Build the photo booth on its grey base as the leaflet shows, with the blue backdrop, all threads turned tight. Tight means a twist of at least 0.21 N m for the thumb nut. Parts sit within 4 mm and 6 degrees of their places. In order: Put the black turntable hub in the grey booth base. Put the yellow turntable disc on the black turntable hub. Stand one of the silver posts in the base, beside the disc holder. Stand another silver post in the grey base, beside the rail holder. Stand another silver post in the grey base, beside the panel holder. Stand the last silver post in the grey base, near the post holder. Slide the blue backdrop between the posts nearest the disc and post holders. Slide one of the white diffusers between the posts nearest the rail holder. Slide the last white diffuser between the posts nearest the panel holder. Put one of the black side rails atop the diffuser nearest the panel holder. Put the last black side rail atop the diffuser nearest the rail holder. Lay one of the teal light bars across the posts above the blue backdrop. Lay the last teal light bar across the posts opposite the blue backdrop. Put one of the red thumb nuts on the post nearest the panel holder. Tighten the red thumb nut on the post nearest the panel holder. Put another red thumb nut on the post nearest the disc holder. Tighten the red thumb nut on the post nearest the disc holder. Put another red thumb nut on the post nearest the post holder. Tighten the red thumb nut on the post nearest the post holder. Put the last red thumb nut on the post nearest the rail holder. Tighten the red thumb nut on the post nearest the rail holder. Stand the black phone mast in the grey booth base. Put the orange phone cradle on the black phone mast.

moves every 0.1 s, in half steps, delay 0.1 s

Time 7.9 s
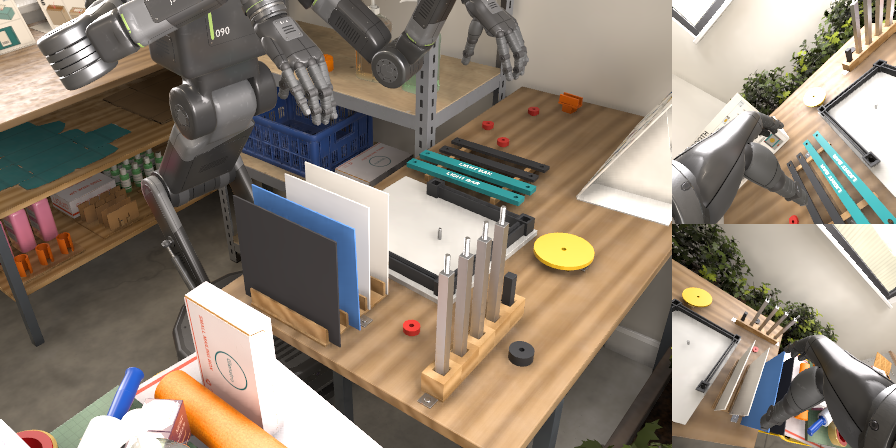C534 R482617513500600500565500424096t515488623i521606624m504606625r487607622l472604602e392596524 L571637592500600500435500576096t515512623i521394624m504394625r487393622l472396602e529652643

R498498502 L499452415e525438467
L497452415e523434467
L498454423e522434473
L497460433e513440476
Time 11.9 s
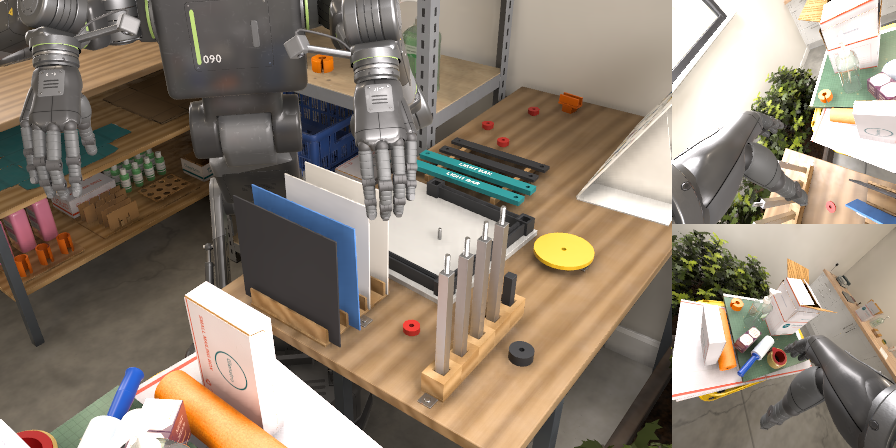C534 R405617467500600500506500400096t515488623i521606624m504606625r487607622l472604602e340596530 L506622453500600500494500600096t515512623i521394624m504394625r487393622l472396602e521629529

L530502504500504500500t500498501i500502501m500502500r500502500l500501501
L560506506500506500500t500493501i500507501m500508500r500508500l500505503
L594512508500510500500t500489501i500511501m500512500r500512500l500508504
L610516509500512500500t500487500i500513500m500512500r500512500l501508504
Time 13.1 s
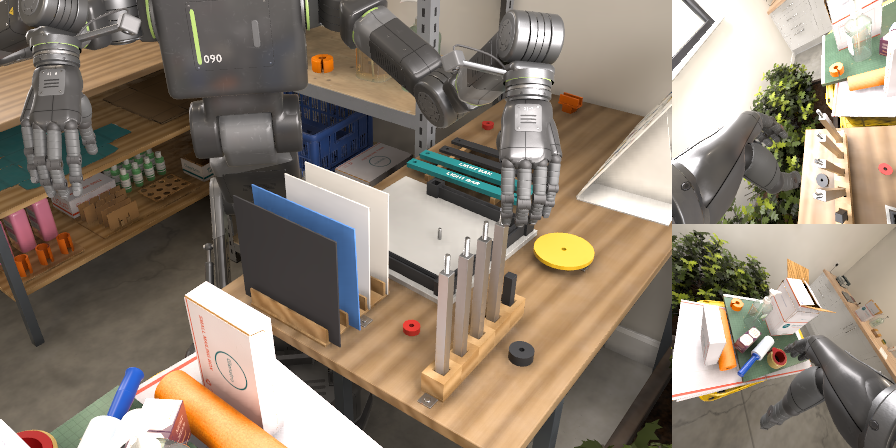C534 R406617467500600500506500400096t515488623i521606624m504606625r487607622l472604602e340596530 L556634456500600500516500599052t515485624i521419626m504416625r488417622l472415609e545627541

L536608505
L516612504t500503500
L502618502
L498620502
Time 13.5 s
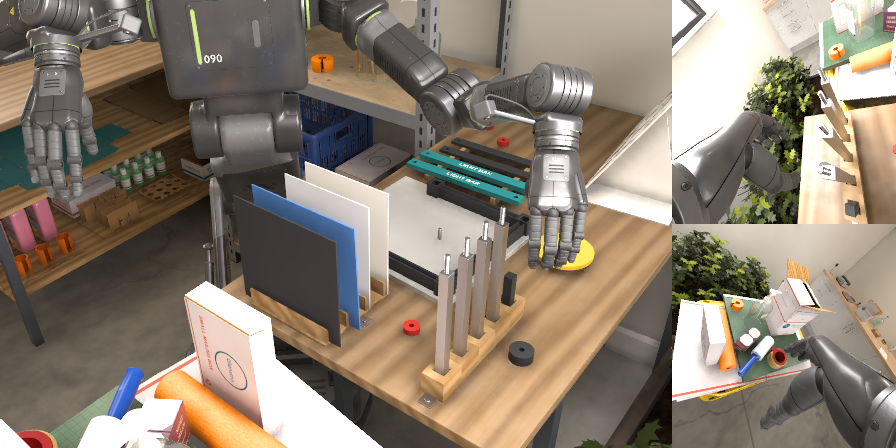C534 R406617467500600500506500400096t515488623i521606624m504606625r487607622l472604602e340596530 L565654456500600500518500598055t515488624i521418626m504417625r488417622l472415609e547635546

L498618502
L498618502
L500608502
L498594502
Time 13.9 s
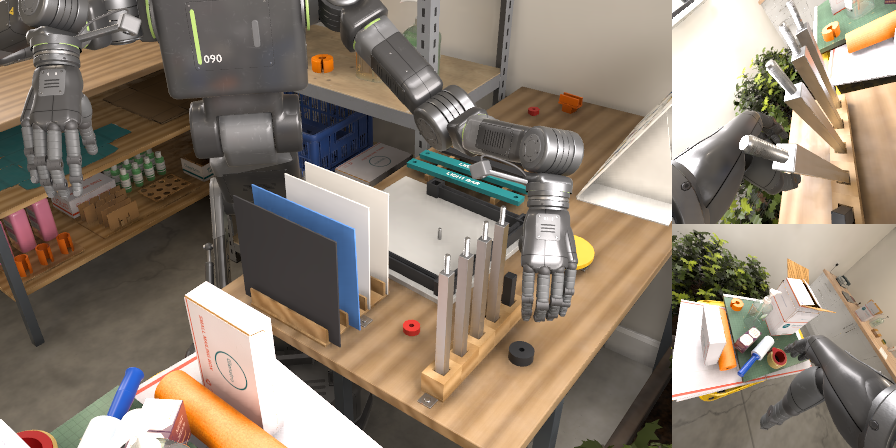C534 R406617467500600500506500400096t515488623i521606624m504606625r487607622l472604602e340596530 L565678456500600500517500598055t515488624i521418625m504417625r488417622l472415609e544645550

L498574502
L498552502
L500526502
hold
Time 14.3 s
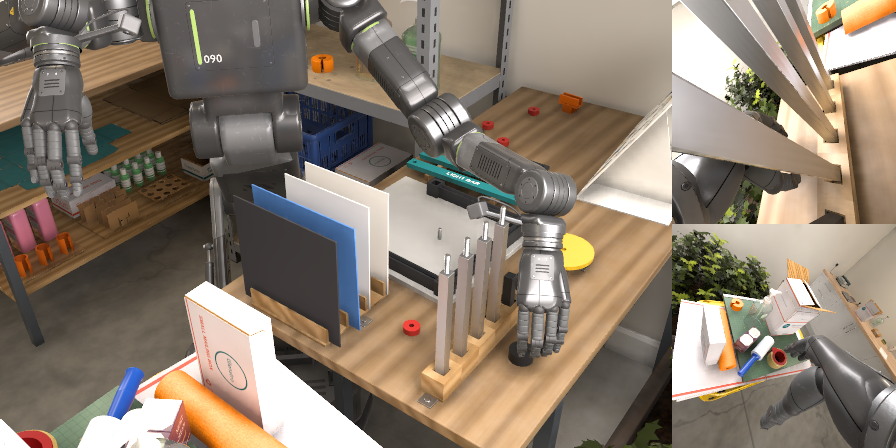C534 R406617467500600500506500400096t515488623i521606624m504606625r487607622l472604602e340596530 L565695456500600500517500598055t515488624i521418626m504417625r488417622l472415609e542648551

hold
L498496502
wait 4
L497494504
hold
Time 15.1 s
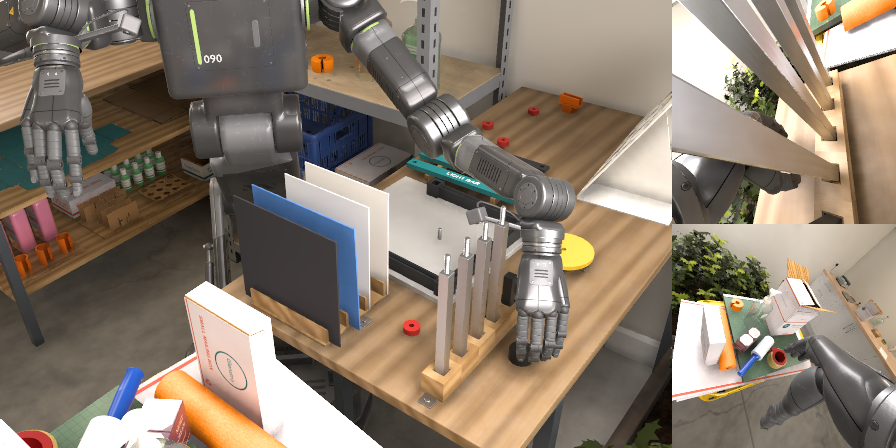C534 R406617467500600500506500400096t515488623i521606624m504606625r487607622l472604602e340596530 L565696456500600500517500598055t515488624i521418625m504417625r488417622l472415609e542648551

hold
hold
hold
L498500502
L498506502
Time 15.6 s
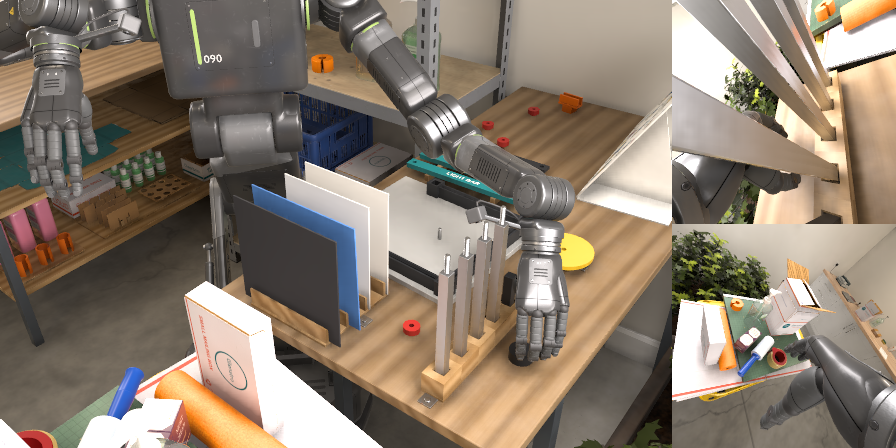C534 R406617467500600500506500400096t515488623i521606624m504606625r487607622l472604602e340596530 L565696456500600500517500598055t515488624i521418625m504417625r488417622l472415609e542649551

L498510502
L500510502
L500508502
L498508502500500500500
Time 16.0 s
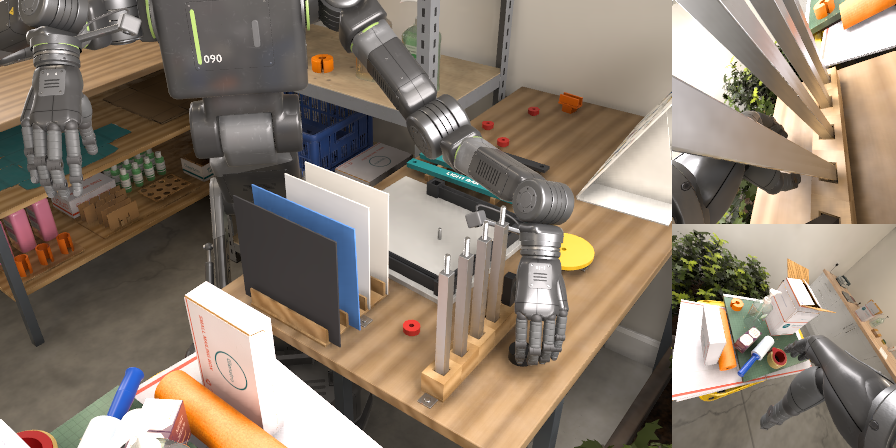C534 R406617467500600500506500400096t515488623i521606624m504606625r487607622l472604602e340596530 L565698456500600500517500598055t515488624i521418626m504417625r488417622l472415609e541649551

L498510502
L498510502
L500510502
L500510502
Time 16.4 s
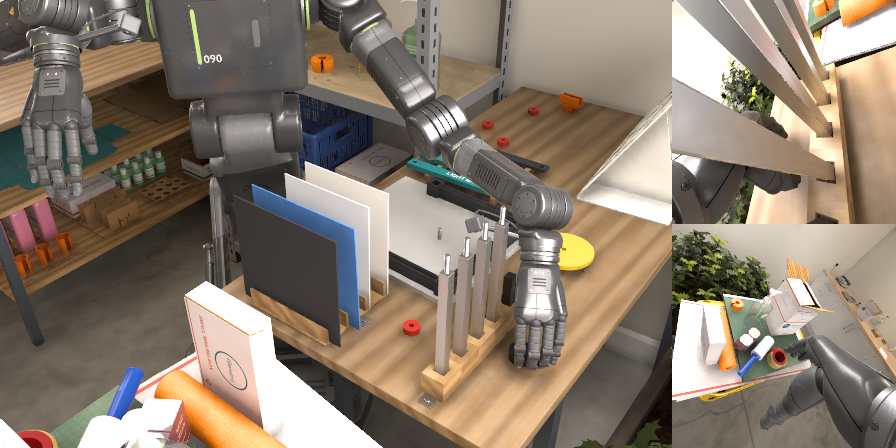C534 R406617467500600500506500400096t515488623i521606624m504606625r487607622l472604602e340596530 L565700456500600500518500598055t515488624i521418625m504417625r488417622l472415609e541649550

L500510502
L500508502
L498508502
L498510502
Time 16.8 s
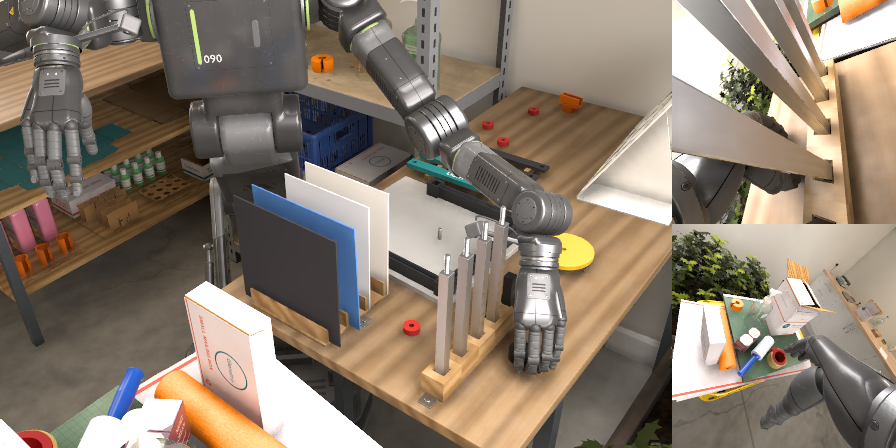C534 R406617467500600500506500400096t515488623i521606624m504606625r487607622l472604602e340596530 L565703456500600500518500598055t515488624i521418626m504417625r488417622l472415609e540649550

L498510502
L500496502
hold
hold
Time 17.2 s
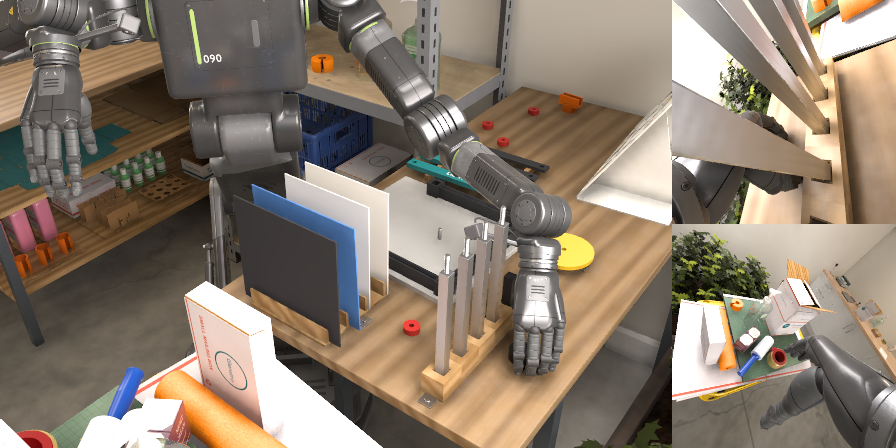C534 R405617467500600500506500400096t515488623i521606624m504606625r487607622l472604602e340596530 L565704456500600500518500598056t515489624i521418626m504417625r488417622l472415609e540648549

hold
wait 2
Lt500498500i500502500m500502500r500502500l500502500
L498494502t500495500i500505500m500505500r500505500l500504500
Lt500495500m500505500r500505500l500504500
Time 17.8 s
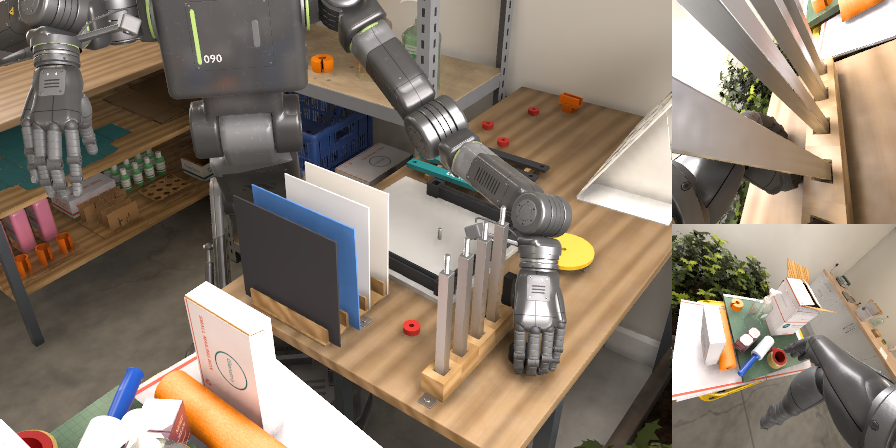C534 R406617467500600500506500400096t515488623i521606624m504606625r487607622l472604602e340596530 L565704456500600500518500598055t515488624i521418626m504418625r488418622l472415609e540649550

Lt500495500i500505500m500505500r500505500l500504500
Lt500496500i500505500m500505500r500505500l500504500
Lt500496500i500505500m500505500r500505500l500504500
L500496502t500496500i500505500m500505500r500505500l500504500
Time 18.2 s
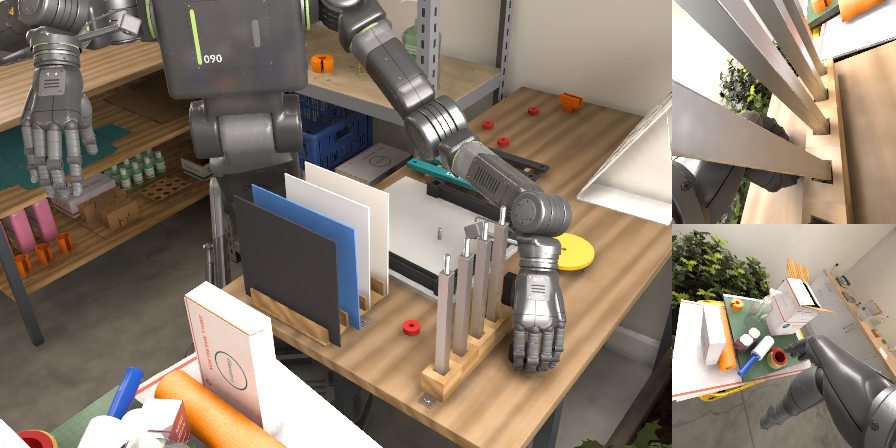C534 R406617467500600500506500400096t515488623i521606624m504606625r487607622l472604602e340596530 L565703456500600500518500598042t515482624i521425626m504424625r488424622l472421609e540649550

Lt500496500i500505500m500505500r500505500l500504500
Lt500496500i500506500m500505500r500505500l500504500
Lt500501500i500501500m500505500r500505500l500504500
Lt500499500i500502500m500501500r500506500l500505500
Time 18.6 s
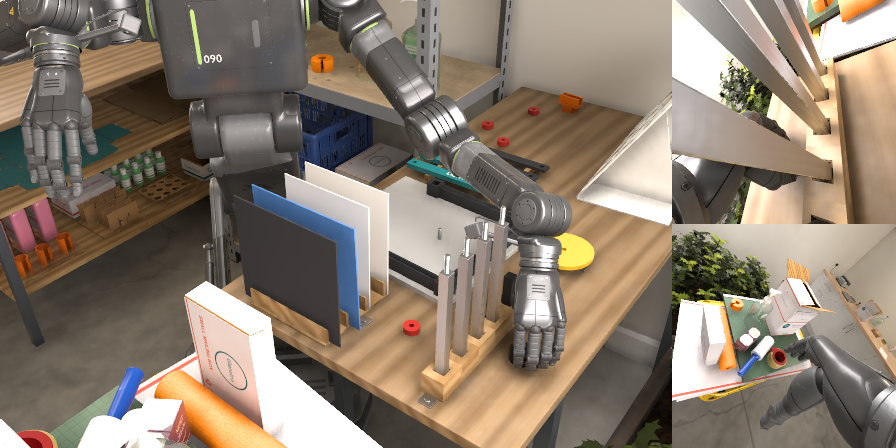C534 R406617467500600500506500400096t515488623i521606624m504606625r487607622l472604602e340596530 L565703456500600500518500598034t515479625i521430626m504430625r488431622l472426609e540649550

Lt500492499i500505499l500507500
Lt501485497i500507498m500501499
Lm500503499
Lt501486497i499509498m500505498r500501500l500502500
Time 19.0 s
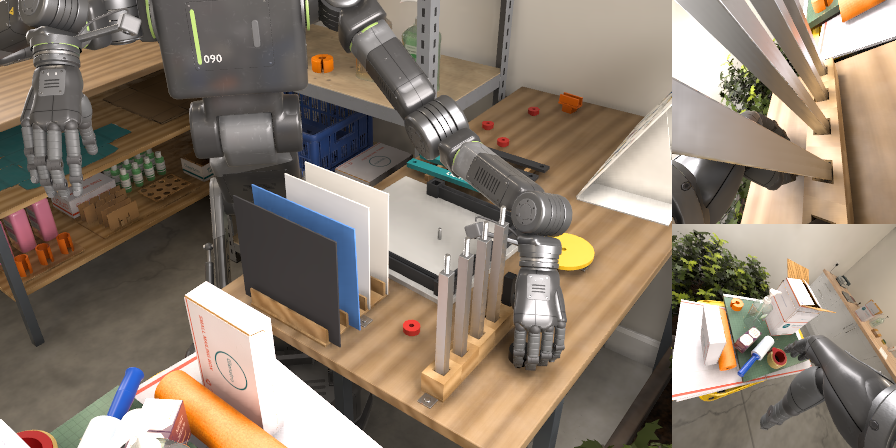C534 R406617467500600500506500400096t515488623i521606624m504606625r487607622l472604602e340596530 L565703456500600500518500598032t515478624i521431626m504431626r488436622l472433609e540649550

L498484502i499510498
L498462502
L501440504i500510498
L503428504t501486497
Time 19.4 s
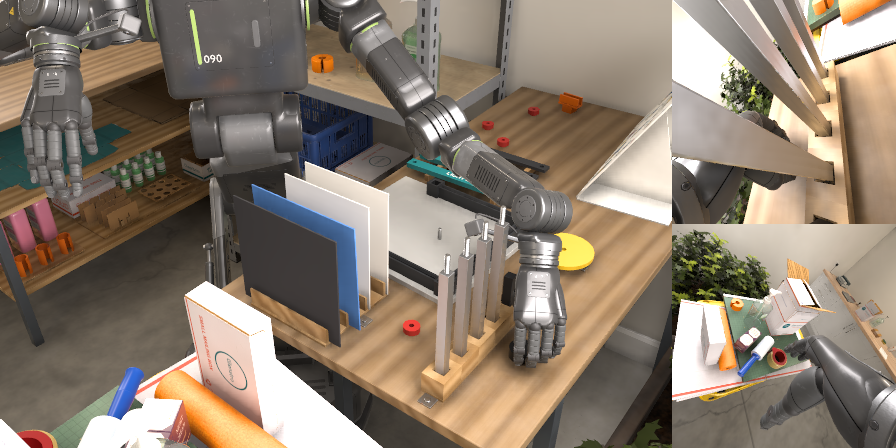C534 R406617467500600500506500400096t515488623i521606624m504606625r487607622l472604602e340596530 L565700456500600500518500598031t515477624i521430626m504431625r488437622l472435609e541649550

L516434516502502500500
L538450531502508500500t501485497i499511498
L564470549500514500500t501484497m500505499
L583484561500518500500t501484496i499511497
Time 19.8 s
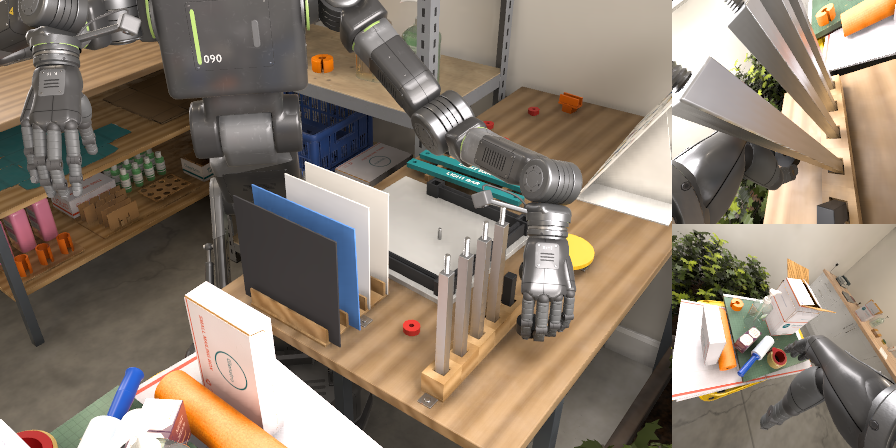C534 R406617467500600500506500400096t515488623i521606624m504606625r487607622l472604602e340596530 L568689459500600501519499598031t515477624i521431626m504431625r488437622l472435609e545647552

L583494574500522500500i500512497
L576496585500524500500t501483496
L546498595500526500500m501505498
L510496604500526500500
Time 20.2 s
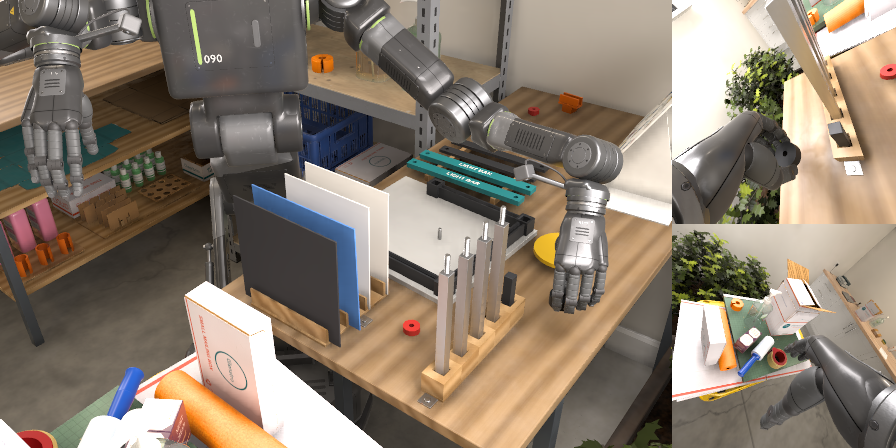C534 R406617467500600500506500400096t515488623i521606624m504606625r487607622l472604602e340596530 L585687472500600500533500594031t515477624i521431626m504432625r488437622l472435609e553644558

L472496605500526500500
L444496600502524500500
L427498593502522500500
L420498588502520502500
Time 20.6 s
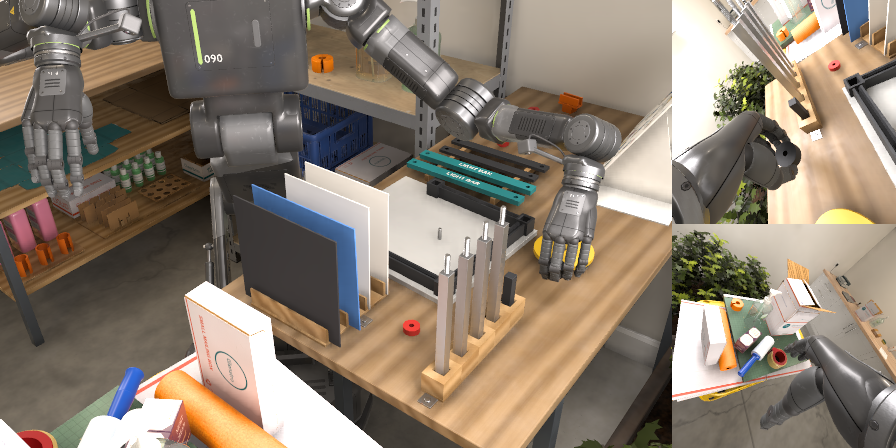C534 R406617467500600500506500400096t515488623i521606624m504606625r487607622l472604602e340596530 L583687492501600500549500587031t515477624i522431626m504432625r488437622l472435609e558653576

L418500586502518502500
L418500586502520502500
L418498586502520502500
L418498586502520502500e474530573
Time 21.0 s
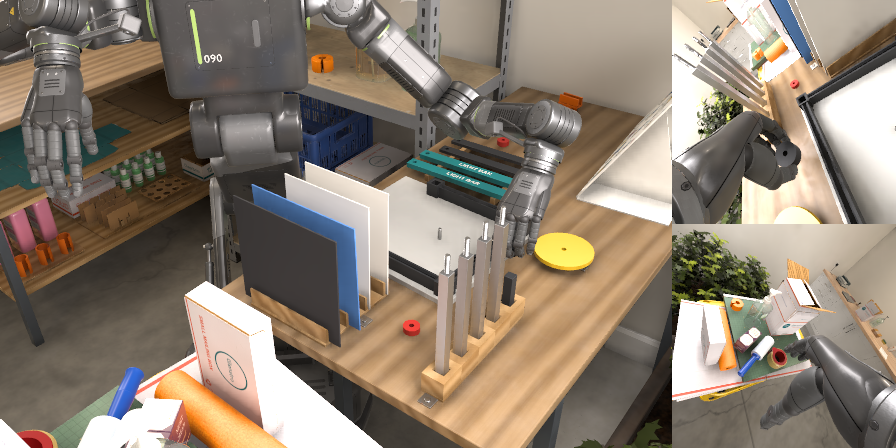C534 R406617467500600500506500400096t515488623i521606624m504606625r487607622l472604602e340596530 L567687509501600500560500580031t515477624i522431626m504432625r488437622l472435609e556661594

L418498584502518502500
L418500584502518502500
L425500577502518502500
L434502568500516500500
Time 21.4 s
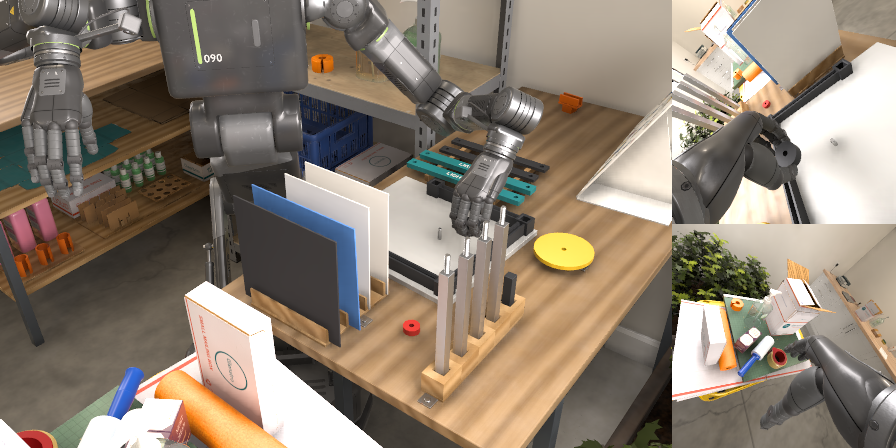C534 R406617467500600500506500400096t515488623i521606624m504606625r487607622l472604602e340596530 L552687526500600500570500571031t515477624i522431626m504432625r488437622l472435609e551666609

L453508550500512500500
L470520530t502483496i499512497
L486522514502502502500
hold
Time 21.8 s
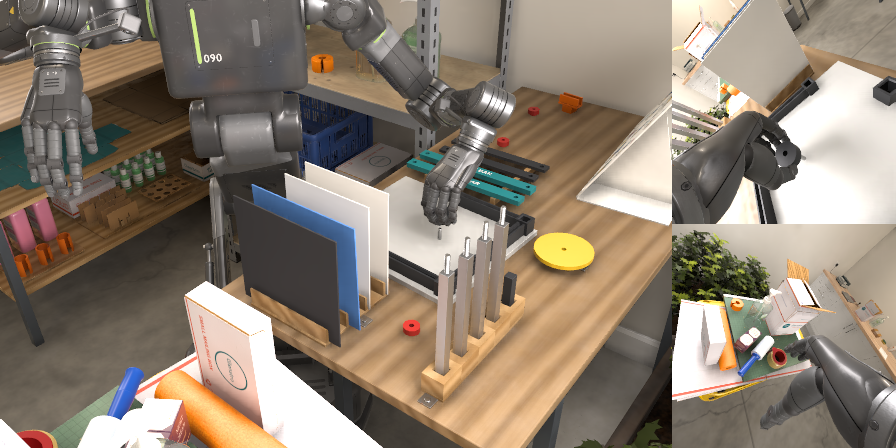C534 R406617467500600500506500400096t515488623i521606624m504606625r487607622l472604602e340596530 L542689537501600500576500565031t515477624i522431626m504432625r488437622l472435609e547668619

hold
hold
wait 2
L498500500
L498500498
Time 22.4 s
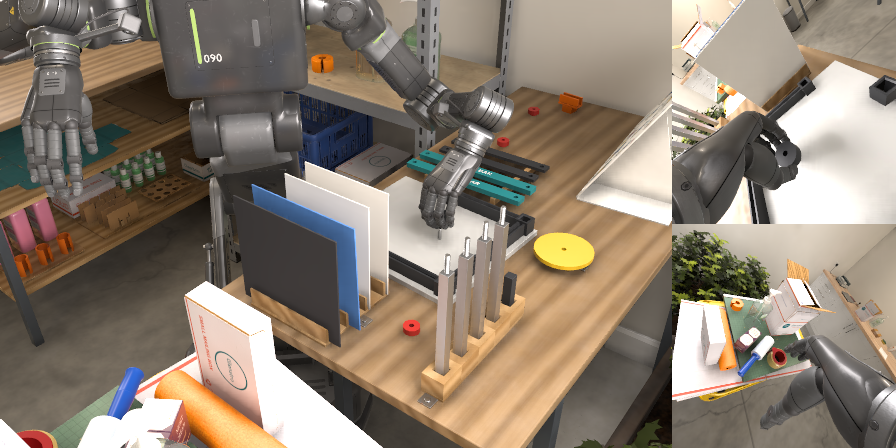C534 R406617467500600500506500400096t515488623i521606624m504606625r487607622l472604602e340596530 L542690537500600500576500565031t515477624i521431626m504432625r488437622l472435609e546669619

hold
hold
L500498500
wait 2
L500500500502500502500
L500502498501500504500
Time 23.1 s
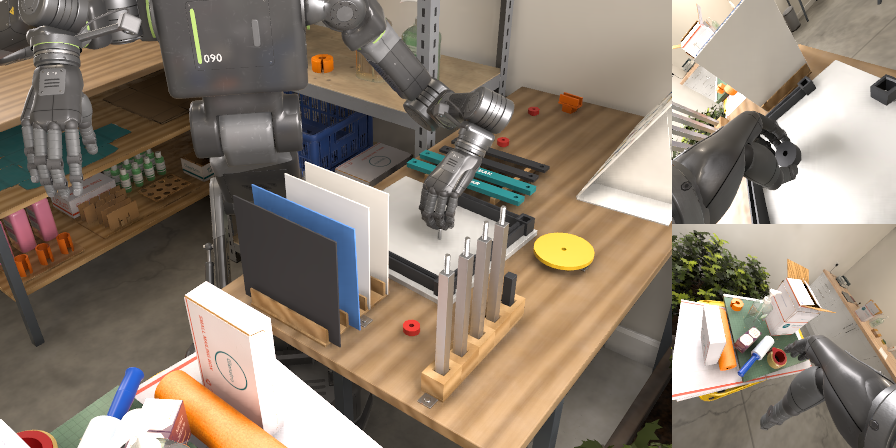C534 R406617467500600500506500400096t515488623i521606624m504606625r487607622l472604602e340596530 L542691537500600500576500565031t515477624i521431626m504432625r488437622l472435609e546669619

L500506498
L500510500500500502500
L500512500
L500512500
